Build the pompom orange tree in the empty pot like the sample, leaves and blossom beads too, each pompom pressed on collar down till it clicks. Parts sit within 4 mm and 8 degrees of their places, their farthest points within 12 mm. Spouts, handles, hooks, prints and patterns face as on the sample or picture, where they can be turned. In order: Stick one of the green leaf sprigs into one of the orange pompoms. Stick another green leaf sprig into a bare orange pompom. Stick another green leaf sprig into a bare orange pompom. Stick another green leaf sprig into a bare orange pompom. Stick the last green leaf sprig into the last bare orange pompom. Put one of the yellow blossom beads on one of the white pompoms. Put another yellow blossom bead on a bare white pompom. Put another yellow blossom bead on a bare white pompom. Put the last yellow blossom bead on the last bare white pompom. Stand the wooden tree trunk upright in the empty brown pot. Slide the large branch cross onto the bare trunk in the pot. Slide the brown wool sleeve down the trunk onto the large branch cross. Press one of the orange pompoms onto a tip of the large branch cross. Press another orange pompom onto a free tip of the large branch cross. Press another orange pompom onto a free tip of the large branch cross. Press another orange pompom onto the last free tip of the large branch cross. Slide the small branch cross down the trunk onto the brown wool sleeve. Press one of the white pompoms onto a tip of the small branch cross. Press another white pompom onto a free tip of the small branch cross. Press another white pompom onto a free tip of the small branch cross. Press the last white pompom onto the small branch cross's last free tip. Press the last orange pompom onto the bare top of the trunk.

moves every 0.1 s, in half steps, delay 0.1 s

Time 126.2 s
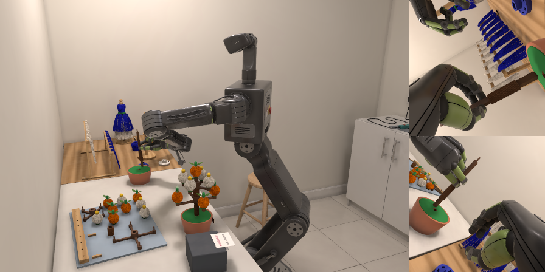C517 R430639693456578455460439432020t515529624i524564626m507565625r490540566l478539560e530609753 L425630644404512476525508404005t516461623i524442624m506441624r490458556l478458551e454582575

L493504499492502506500
hold
hold
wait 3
R503498497
hold
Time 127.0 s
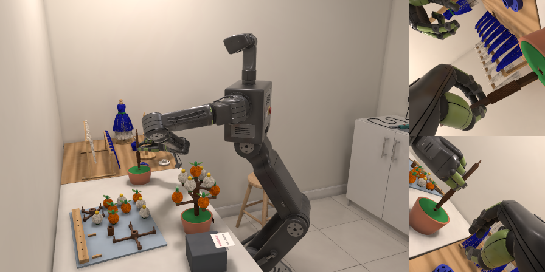C517 R430639693456578455460439432020t515529624i524564626m507565625r490540566l478539560e530609753 L423631645403507477523504403005t516461623i524442624m506441624r490458556l478458551e454584574

R503498497
hold
hold
L504502501499502502500
L506508502499504502500e504516495
L504508501e506522490
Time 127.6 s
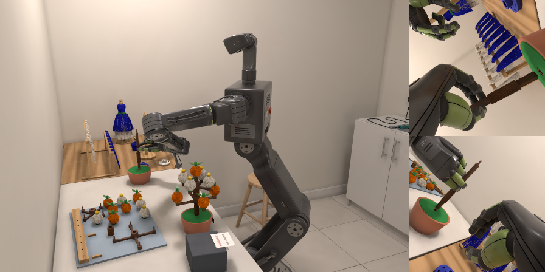C517 R430639693456578455460439432020t515529624i524564626m507565625r490540566l478539560e530609753 L424632645403506478522504403005t516461623i524442624m506441624r490458556l478458551e454584574

L501506498e505518491
L501506498e504514495
L501510498
L501514498
L503518500
